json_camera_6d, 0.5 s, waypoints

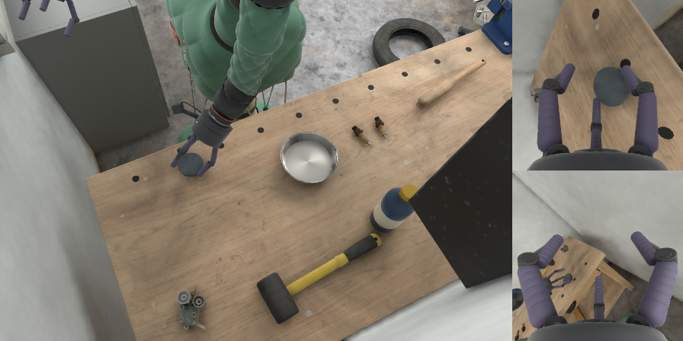R -494 -344 949, -20 95 -23, -98 -18 13, 102. L -177 -19 1034, -58 70 40, -29 -65 71, 76. Camera 978, 2 -43 -90
{"right": {"position": [-0.494, -0.344, 0.949], "rotation": [-0.079, -0.255, -0.964, -0.976, -0.178, 0.127], "gripper": 0.102}, "left": {"position": [-0.177, -0.019, 1.034], "rotation": [-0.759, -0.297, -0.580, -0.287, -0.646, 0.707], "gripper": 0.076}}

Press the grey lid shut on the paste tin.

{"right": {"position": [-0.494, -0.344, 0.949], "rotation": [-0.078, -0.256, -0.964, -0.976, -0.178, 0.127], "gripper": 0.102}, "left": {"position": [-0.177, -0.015, 1.042], "rotation": [-0.759, -0.297, -0.579, -0.288, -0.645, 0.708], "gripper": 0.092}}
